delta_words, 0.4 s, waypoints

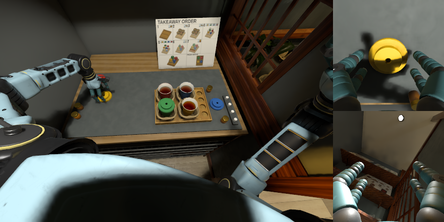R 312 61 168, -29 -94 19, 91 -33 -24, 85, tips 18 -50 131, 19 50 131, -19 50 131, -19 -50 131. L -392 573 455, 0 100 -1, 5 -1 -100, 85, tips 19 50 131, 19 -51 131, -19 -51 131, -19 51 131. Base. Head 17 60. Camera 1471, 0 87 50, 100 0 0

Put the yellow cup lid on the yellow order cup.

R right 0 open 1i500500500m500500500r500500500 L left 1 down 25 away 1 tipaway 0 open 1t500499500i500500500m500500500r500501500 B500500500
